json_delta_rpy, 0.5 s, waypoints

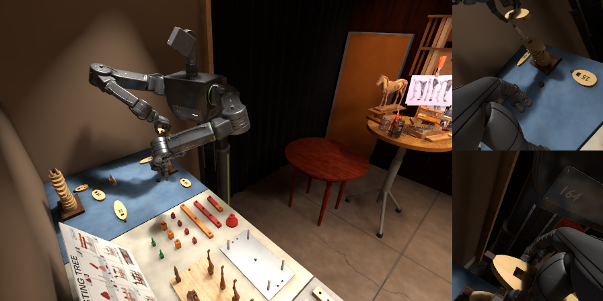R 224 -101 247, -10 -22 -97, -93 36 2, 35, tips 12 14 104, 20 61 105, 6 62 105, -8 36 47, -18 35 43. L 475 130 202, -1 0 -100, 50 87 0, 55, tips 13 -5 104, 20 -73 105, 5 -73 105, -8 -34 55, -18 -33 50. Base. Camera 1044 764 789, -75 -43 -51, -49 87 -2

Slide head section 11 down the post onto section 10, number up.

{"right": {"position": {"x": 12.5, "y": -9.6, "z": -33.0}, "rotation": {"roll": 0.4, "pitch": 0.5, "yaw": 0.1}, "grip": 0.25, "thumb": {"thumb_x": 3.0, "thumb_y": 29.9, "thumb_z": -9.0}, "index": {"index_x": -1.1, "index_y": -13.7, "index_z": -3.0}, "middle": {"middle_x": -1.5, "middle_y": -16.8, "middle_z": -5.8}, "ring": {"ring_x": -0.1, "ring_y": 0.1, "ring_z": -0.1}, "little": {"little_x": 0.2, "little_y": 0.0, "little_z": 0.4}}, "left": {"position": {"x": 0.3, "y": -0.9, "z": -0.1}, "rotation": {"roll": 0.1, "pitch": 0.1, "yaw": 0.0}, "thumb": {"thumb_x": 0.1, "thumb_y": 0.3, "thumb_z": 0.0}, "index": {"index_x": 0.0, "index_y": 0.7, "index_z": 0.0}, "middle": {"middle_x": 0.0, "middle_y": 0.7, "middle_z": 0.0}, "ring": {"ring_x": 0.0, "ring_y": 0.0, "ring_z": 0.1}, "little": {"little_x": 0.1, "little_y": 0.0, "little_z": 0.0}}, "base": {"forward": 0.1, "left": 0.1, "turn_left": 0.0}}
